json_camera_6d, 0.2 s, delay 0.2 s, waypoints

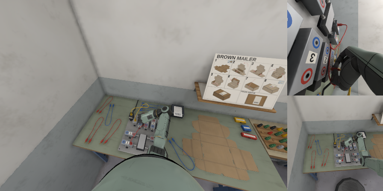R -26 200 947, -50 2 87, -78 42 -46, 0, tips 21 43 129, 26 68 132, 8 53 81, -14 50 72. Base. Head 7 46. Camera 893, 0 -70 -72
{"arm": {"position": [-0.026, 0.200, 0.947], "rotation": [0.371, 0.908, 0.193, -0.783, 0.418, -0.461], "gripper": 0.000, "thumb": [0.021, 0.043, 0.129], "index": [0.026, 0.068, 0.132], "middle": [0.008, 0.053, 0.081], "ring": [-0.014, 0.050, 0.072]}, "base": [0.000, 0.000, 0.000], "head": [0.115, 0.801]}

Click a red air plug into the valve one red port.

{"arm": {"position": [-0.029, 0.179, 0.935], "rotation": [0.382, 0.904, 0.189, -0.783, 0.426, -0.454], "gripper": 0.008, "thumb": [0.022, 0.037, 0.129], "index": [0.023, 0.076, 0.130], "middle": [0.008, 0.052, 0.090], "ring": [-0.014, 0.048, 0.080]}, "base": [0.000, 0.000, 0.000], "head": [0.115, 0.802]}
